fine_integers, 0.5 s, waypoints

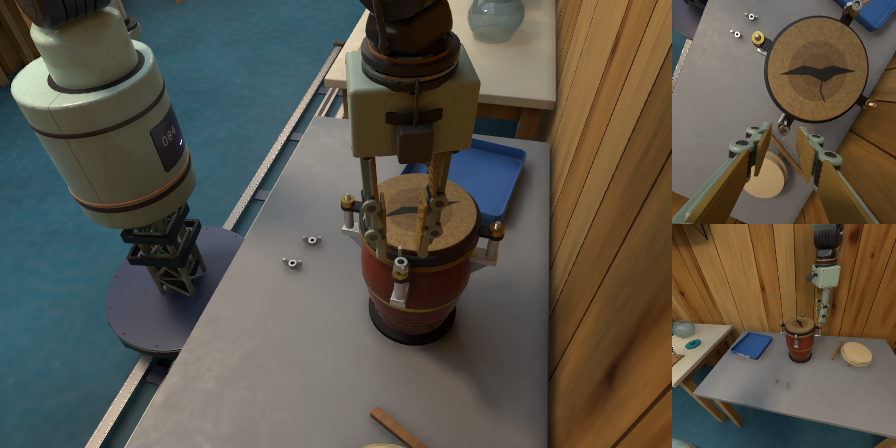R 677 -441 1000, 0 0 -100, 99 16 0, 40. Base. Camera 678 -871 1470, -13 68 -72, 99 13 -7
67744,-44074,99985,20332,23927,-19,4000,0,0,0

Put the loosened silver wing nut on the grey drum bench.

67787,-44244,98466,20406,23870,12,4000,3,5,-1
